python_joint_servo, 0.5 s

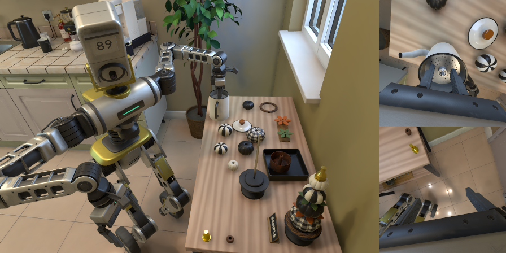R joints 110 72 -103 126 -88 76 -155, 395 -247 164, 26 15 -96, 49 -87 0, 108. L joints 86 140 -85 127 94 -90 31, 112 514 127, 0 0 -100, 70 -71 0, 38. Torso joints 325. Base. Camera 840 -356 831, -59 52 -62, 70 71 -8
right.servo_j([1.925, 1.254, -1.798, 2.204, -1.541, 1.321, -2.702])
right.gripper.move(0.108)
left.servo_j([1.493, 2.441, -1.490, 2.209, 1.639, -1.563, 0.545])
left.gripper.move(0.038)
torso.move(0.325)
base.move(0.000, 0.000, 0.000)

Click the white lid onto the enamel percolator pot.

right.servo_j([1.925, 1.252, -1.798, 2.203, -1.541, 1.321, -2.702])
left.servo_j([1.445, 2.403, -1.277, 2.175, 1.769, -1.690, 0.572])
left.gripper.move(0.041)
